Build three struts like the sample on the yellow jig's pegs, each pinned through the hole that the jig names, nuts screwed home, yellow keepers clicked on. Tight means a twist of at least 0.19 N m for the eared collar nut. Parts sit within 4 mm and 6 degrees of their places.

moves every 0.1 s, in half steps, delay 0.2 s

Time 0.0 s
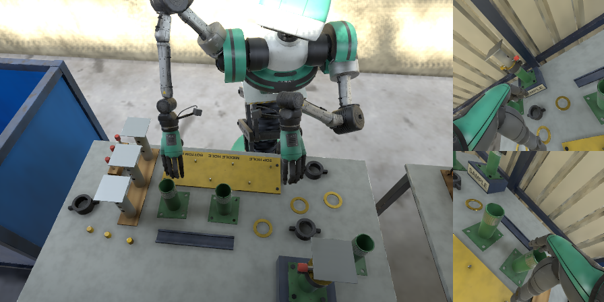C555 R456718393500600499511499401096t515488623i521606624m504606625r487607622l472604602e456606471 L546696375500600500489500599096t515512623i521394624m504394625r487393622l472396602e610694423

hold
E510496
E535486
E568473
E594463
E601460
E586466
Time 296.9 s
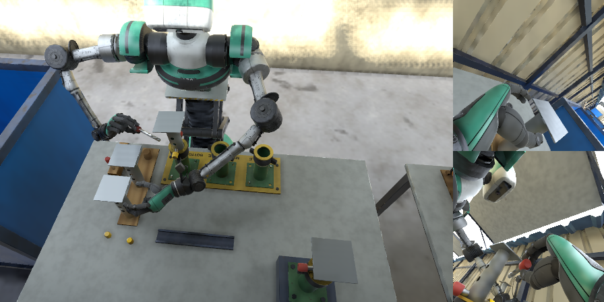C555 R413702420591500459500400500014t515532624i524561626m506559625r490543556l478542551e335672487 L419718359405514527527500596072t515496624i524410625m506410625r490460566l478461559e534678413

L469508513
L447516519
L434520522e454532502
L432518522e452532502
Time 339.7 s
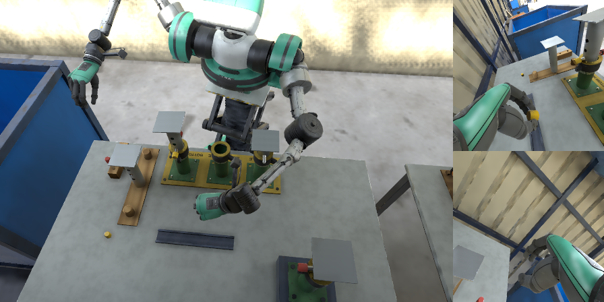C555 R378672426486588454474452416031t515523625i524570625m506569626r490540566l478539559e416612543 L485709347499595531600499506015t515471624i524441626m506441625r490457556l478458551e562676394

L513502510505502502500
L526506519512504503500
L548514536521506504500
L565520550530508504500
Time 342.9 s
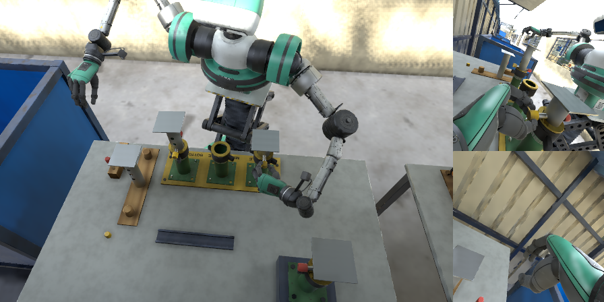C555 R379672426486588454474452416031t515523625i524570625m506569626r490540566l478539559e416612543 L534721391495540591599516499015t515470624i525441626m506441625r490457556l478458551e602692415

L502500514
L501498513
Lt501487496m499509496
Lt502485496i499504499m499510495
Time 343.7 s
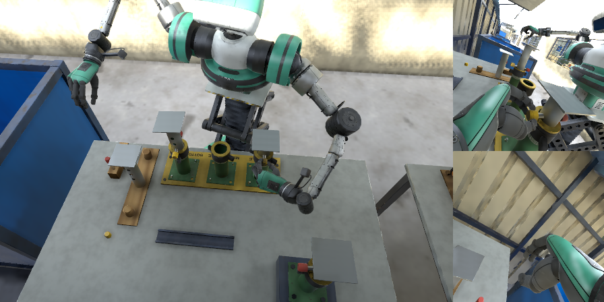C555 R379672426486588454474452416031t515523625i524570625m506569626r490540566l478539559e416612543 L534721393495540592599516499014t515470624i524441626m505441625r490457556l478458551e604691416

L500500496t501488497i499503499m501509496
Lt501487496i499504499m500510495
L500498496t501485496i499505499m499511495
Lt501483495i499507498m499512494
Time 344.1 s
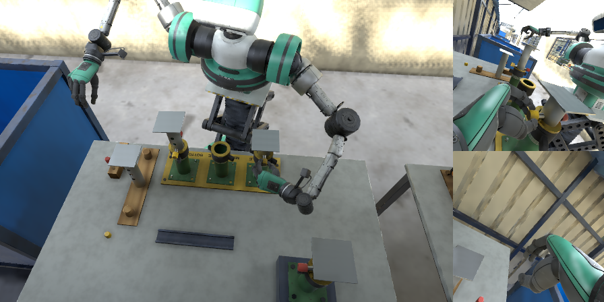C555 R379672426486588454474452416031t515523625i524570625m506569626r490540566l478539559e416612543 L534721393495540592599516499014t516470624i524441626m506441625r490457556l478458551e603692416

hold
Li499506498
hold
Lt500491498i499503499m500506498
Lt500499500i499500500m500501500
Lt500501500i500499500m500499500
Lt500501500i500498500m500498500
Lt500502500i500498500
Lt500502500i500497500m500497500
Lt500508500i500489500m500491500r500502504l500501503
Lt500507500m500491500
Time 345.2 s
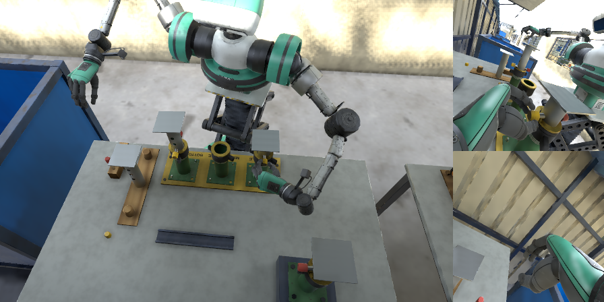C555 R379672426486588454474452416031t515523625i524570625m506569626r490540566l478539559e416612543 L534721392495540592599516499020t516473625i524438626m506438626r490457556l478458551e603692416

Lt500503500r500502507l501502506
Lr500500504l501501504
L500500500r500500504l500500503
Ll500500502
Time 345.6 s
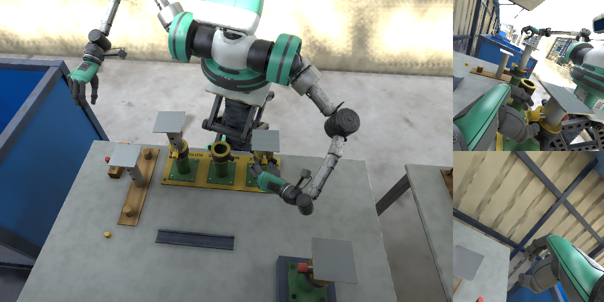C555 R379672426486588454474452416031t515523625i524570625m506569626r490540566l478539559e416612543 L534721392495540592599516499035t516478625i524428626m506429626r490459562l478460556e603692416

Lt499500500r500500502
Lr500500502
Ll501500501
Lr500501501
Lr500501501
R500502500t500498500i500502500m500503500 L499500498l500501501
R500516504501502497500t500496500i500505500m500505500 L499500483
R499536507504506494500 L498498466e474500481
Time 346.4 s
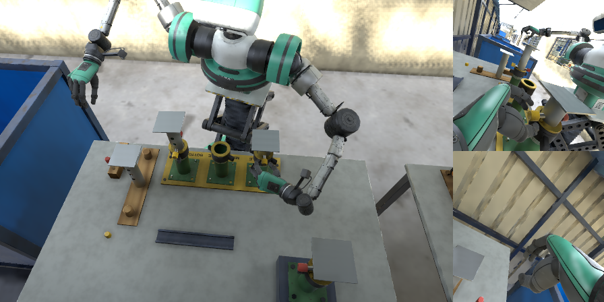C555 R379672426486588454474452416032t515523625i524570625m506570626r490540566l478539559e416612543 L534721392495540592599516499034t515478625i524428626m506429626r490460566l479461559e603692416

R496562511510514489500 L495496454493494499500
R495584513516520482500 L494492450486486497500
R496600517519524479500 L488486451481476495500
R498604516519526479500 L483476455475472493500
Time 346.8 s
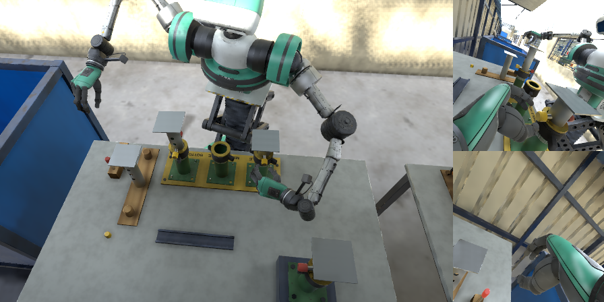C555 R378684428489591461463460416040t515520625i524574625m506574626r490540566l478539559e412614541 L533720384491544589599515502034t515478625i524428626m506429626r490460566l478461560e599691412

R500606515522528480500 L477468462473470492500
R499608513521528478500e455524452 L474462470473470494500
R500604511520528481500 L474456474473470494500
R501598508518526481500 L475450478473470494500
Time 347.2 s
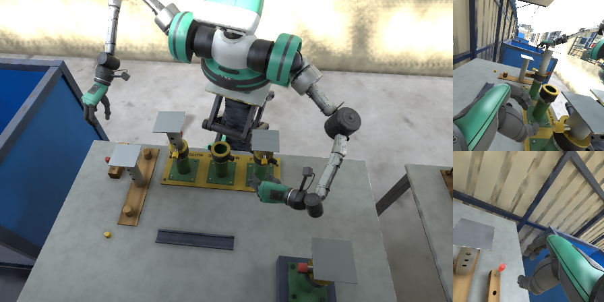C555 R378706431498597476443479421040t515519625i524574625m506574626r490540566l478539559e403619533 L528715375477559577597513519034t515478625i524428626m506429626r490460566l478461560e603687414

R503576507515520485500 L481446482473470494500
R502552506510514489500 L487446484473470494500
R503526503 L494444485473470494500
R503508501502502499500 L500442485473470494500
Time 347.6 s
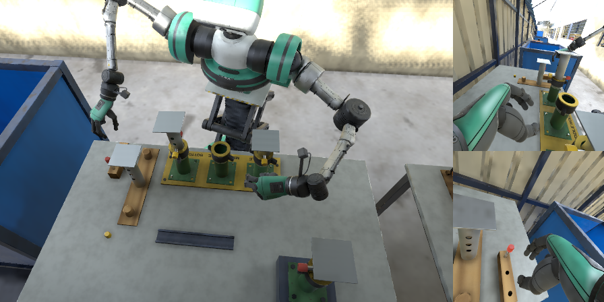C555 R378722433506599486430494428040t515519625i524574625m506574626r490540566l478539559e396626526 L524706370466573559592513537034t515478625i524428626m506429626r490460566l478461560e610680418

L506442484473470494500
L513444484473470494500
L520448485475470493500
L526450484475470493500
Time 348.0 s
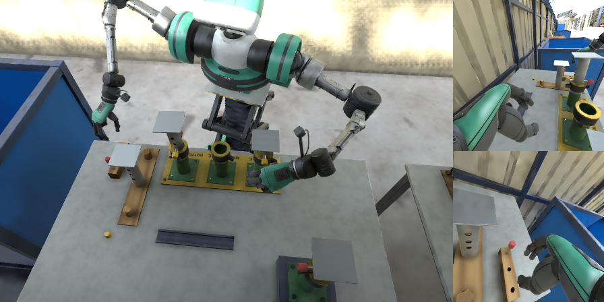C555 R379723433507599487430495429040t515519625i524574625m506574626r490540566l478539559e395627526 L524695366460584537584517552034t515478625i524428626m506429626r490460566l478461560e617671424

L530454483475472493500
L533456481473472494500
L536460482473470494500
L539462483473470492500
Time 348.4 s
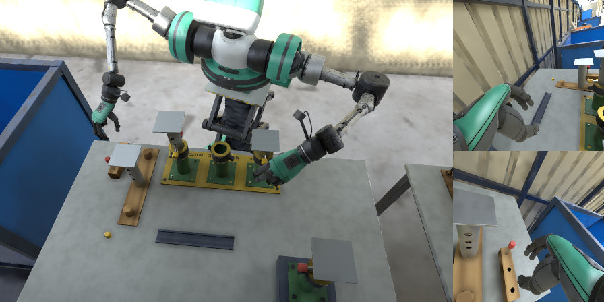C555 R379723433506599487430495429040t515519625i524574625m506574626r490540566l478539559e395627526 L530686362459590513573524564034t515478625i524428626m506429626r490460566l478461560e623661433

L541466484475470491500e518462553
L541468484475472493500
L542470482473472494500
L544474481473472492500
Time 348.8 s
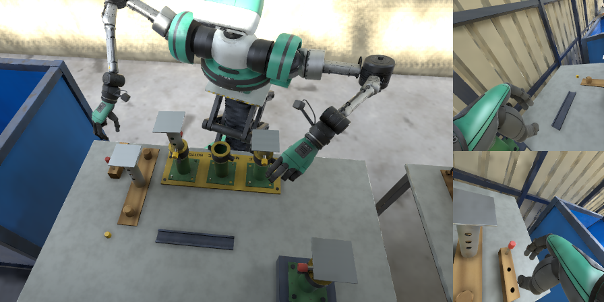C555 R379723433506599487430495429040t515519625i524574625m506574626r490540566l478539559e395627526 L538679357463592488559533573034t515478625i524428626m506429626r490460566l478461560e626653443

L543476484475472491500
L540480487477472492500
L530484489481478495500
L518490492486486497500
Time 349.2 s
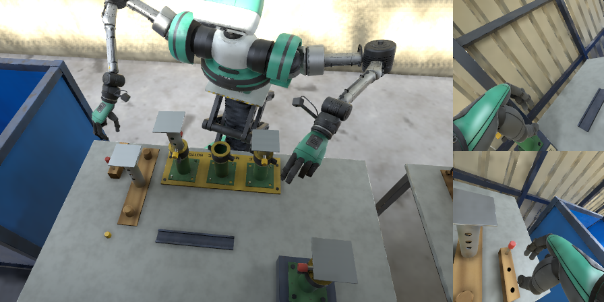C555 R379723433506599487430495429040t515519625i524574625m506574626r490540566l478539559e395626526 L547674353473590465547544577034t515478625i524428626m506429626r490460566l478461560e627645453

L509496496
hold
hold
hold
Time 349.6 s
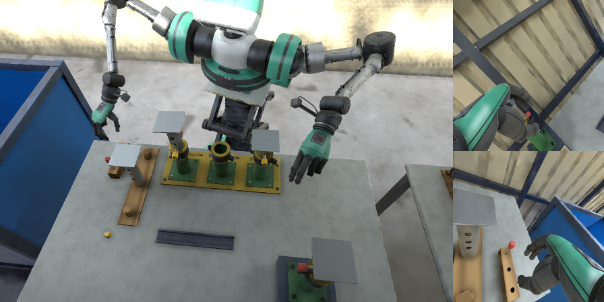C555 R379723433506599487430495429040t515519625i524574625m506574626r490540566l478539559e395626526 L550673352476588458542548577034t515478625i524428626m506429626r490460566l478461560e627643455

B499498502
B497494508
B494486517
B490478526
L496496506499498498500 B487471534
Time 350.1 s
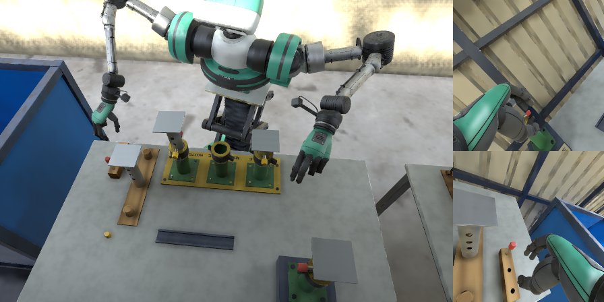C555 R379723432507599487431495427040t515519625i524574625m506574626r490540566l478539559e393626525 L552673354477588458541548578034t515478625i524428626m506429626r490460566l478461560e626643460

B485465542
B483459549
B481455554
B480452558
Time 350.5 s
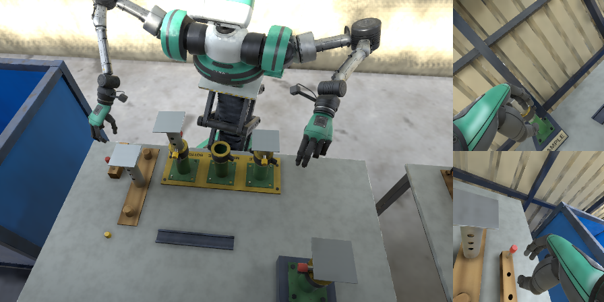C555 R377723428508599488440495420040t515519625i524574625m506574626r490540566l478539559e381626522 L558673370483588455531548582034t515478625i524428626m506429626r490460566l478461560e620643483

B480449560
B479448561
L498498498 B480450560
B481453557
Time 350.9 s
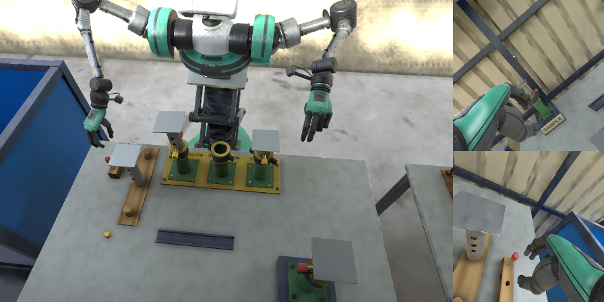C555 R375723422510599489454495411040t515519625i524574625m506574626r490540566l478539559e363626515 L563673395490588453517548586034t515478625i524428626m506429626r490460566l478461560e606643516

B482456553
B483460547
B485466541
B488473533
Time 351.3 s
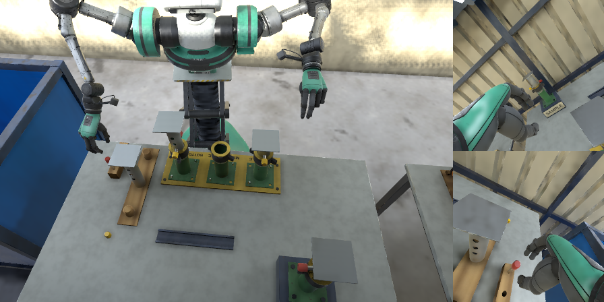C555 R375723415512599491468495406040t515519625i524574625m506574626r490540566l478539559e349626506 L565672417498588452504548588034t515478625i524428626m506429626r490460566l478461560e589643543

R502500498 B491480525
Re504494496 B495487515
hold
hold
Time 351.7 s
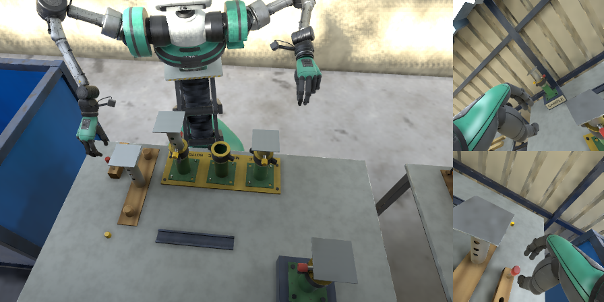C555 R375723412512599492475495403040t515519625i524574625m506574626r490540566l478539559e343626500 L564672428501588452498548588034t515478625i524428626m506429626r490460566l478461560e579643556

hold
hold
hold
hold
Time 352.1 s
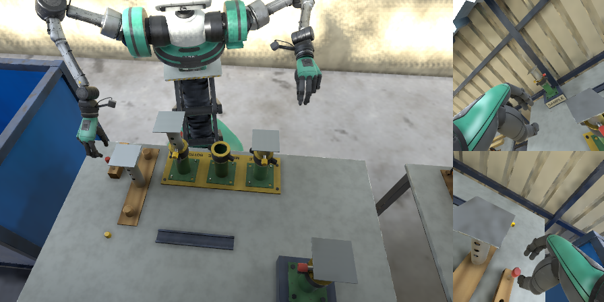C555 R375723412512599492475495403040t515519625i524574625m506574626r490540566l478539559e343626500 L564673428501588452498548588034t515478625i524428626m506429626r490460566l478461560e578643556

hold
hold
R498510496502504500500
R495522493506506499500
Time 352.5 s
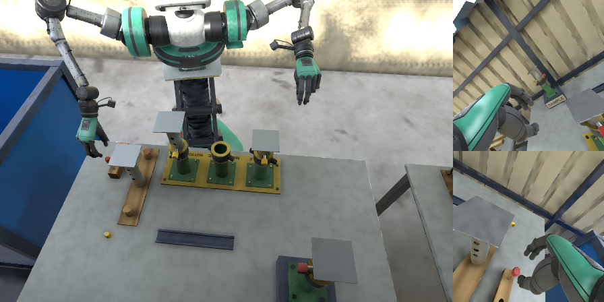C555 R375723412512599492475495403040t515519625i524574625m506574626r490540566l478539559e343626500 L564672428501588452498548588034t515478625i524428626m506429626r490460566l478461560e578643556

R493528491508508499500
R495524491506506499500
R497514494504504498500
hold
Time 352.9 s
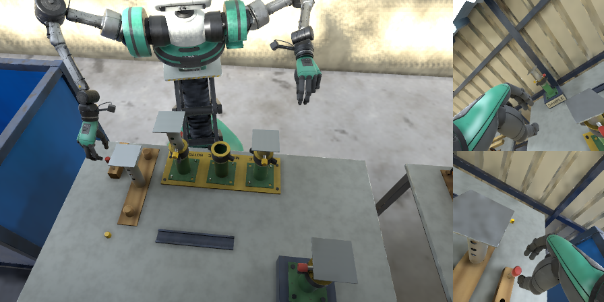C555 R374728411513599495471499404040t515519625i524574625m506574626r490540566l478539559e343629496 L564672428501588452498548588034t515478625i524428626m506429626r490460566l478461560e579643556

hold
hold
R502514504
R503530506
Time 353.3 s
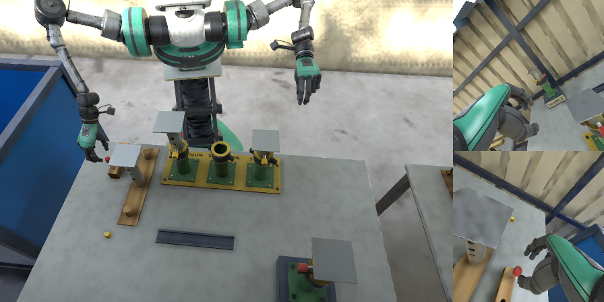C555 R374729410513599496470500405040t515519625i524574625m506574626r490540566l478539559e343629495 L564672428501588452498548588034t515478625i524428626m506429626r490460566l478461560e579643556

R503542506
R502540504e483542494
R502538502e487540490
R502530502e489532495
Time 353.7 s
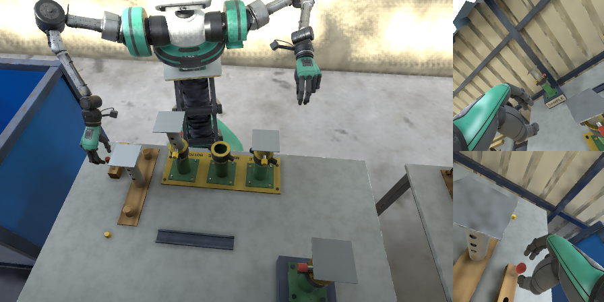C555 R374736411513599496470501405040t515519625i524574625m506574626r490540566l478539559e340636494 L564672428501588452498548588034t515478625i524428626m506429626r490460566l478461560e579643556

R500518500e492520499
Re496510502
hold
Rt500505500i500497500m500497500
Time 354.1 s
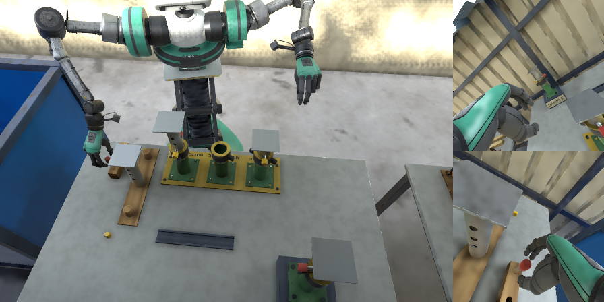C555 R374740412513599496470500405040t515519625i524574625m506574626r490540566l478539559e338641493 L564673428501588452498548588034t515478625i524428626m506429626r490460566l478461560e579643556

Rt500507500i500495500m500494500
Rt500507500
Rt500506500i500495500m500494500
Rt500505500i500495500m500494500
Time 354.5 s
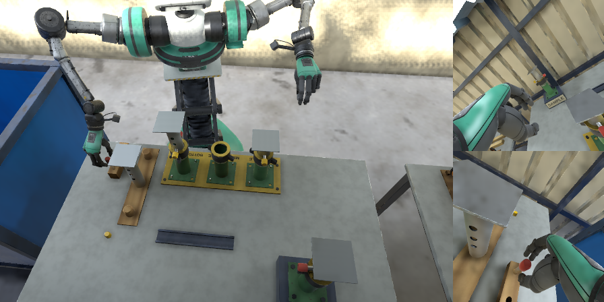C555 R374740411513599496470500405030t515525625i524570625m506569626r490540566l478539559e338641494 L564672428501588452498548588034t515478625i524428626m506429626r490460566l478461560e579643556

Rt500505500i500495500m500494500
Rt500505500i500495500m500494500
Rt500505500i500495500m500494500
Rt500501500i500495500m500494500
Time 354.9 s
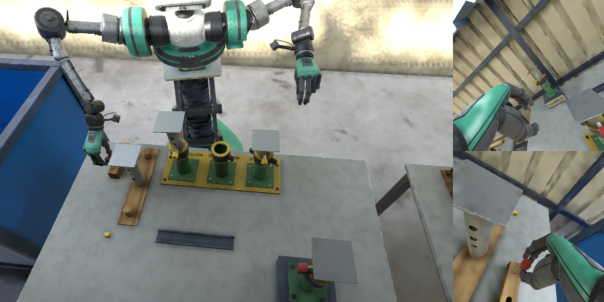C555 R374740412513599496470500405018t515531625i524565625m506563626r490540566l478539559e338641494 L564672428501588452498548588034t515478625i524428626m506429626r490460566l478461560e579643556

Rt500504499i500499500m500498499
Rt501511497i499497499m500497498r500500499l501500499
Rt501517495i499496498m500496497r500500497l501500497
Rt501516495i499494498m500494497
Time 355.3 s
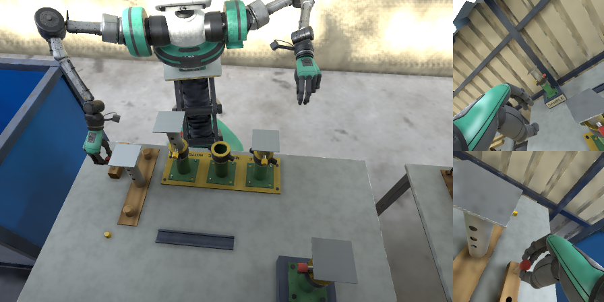C555 R374740412513599496470500405016t515531625i524563626m506561626r490540565l479540559e338641494 L564672428501588452498548588034t515478625i524428626m506429626r490460566l478461560e579643556

Rt501516495i499491498m500492497r500500497
Rt501515495r500500497l500500498
Rl500500498
Ri498492497r500500497l500500498
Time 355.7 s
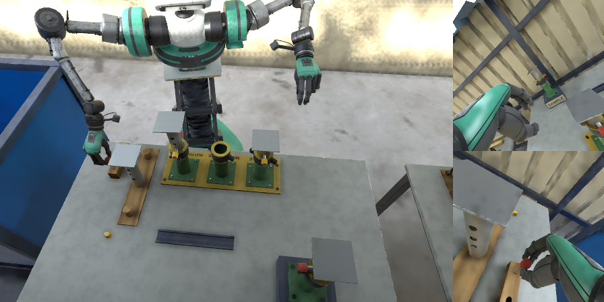C555 R374740411513599496470500405014t515533625i524563626m506561626r490540562l479540556e338641494 L564672428501588452498548588034t515478625i524428626m506429626r490460566l478461560e579643556

Rr500500497l500501498
R500490500 L490498499t500504500i500496500m500495500
R500472502r500501498l500501498 L474496497t500510500i500491500m500490500
R500446500e521444509 L446494494t500515500i500486500m500485500
R500428500e533424512 L421492488t500515500i499485500m500485500
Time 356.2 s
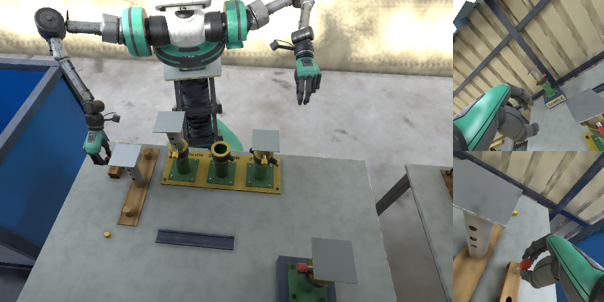C555 R374739412513599496470500405014t515533625i524563625m506561626r491540558l479541553e339639494 L563672428501588452498548588038t515479625i524426626m506427626r490460566l478461560e579643555

R502426500496500502500m500492496r499501499l500501498e530430520 L399490486
R502440502492500501500 L391490483i500495499
R502462502488500503500 L387490482500498502500
R500480504483500504500t502515495r500501499 L387490482499494506500e511638342
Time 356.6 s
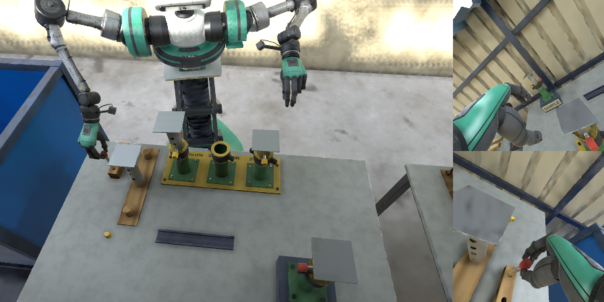C555 R375726412513599494470498405014t515533625i524563625m506561626r490541557l478541551e343626498 L546671425501588452498548588070t515495625i523410626m506410626r490460566l478461560e584652543

R502490504477498507500 L393490483498488514500
R503494506473498507500 L395488483496480520500
R505494507469498508500 L399492486495476526500
R507492509467498508500 L397492488492474529500e434534365
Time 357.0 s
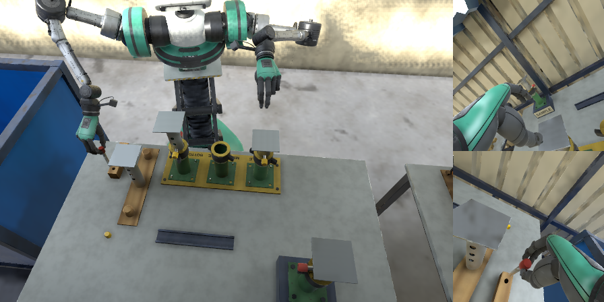C555 R375722412509598481471484406014t515533624i524563625m507561626r490542556l478542551e338632505 L524669422498587451489548587072t515496625i524410625m506410626r490460566l478461560e582676511

R509492511465498508500 L397494488492476529500e426518378
R509492511463498510500 L395492485490476529500e415512385
R509492511460498511500 L391496485490478531500e404514396
R507492511458498511500 L387496482488480531500e398510407
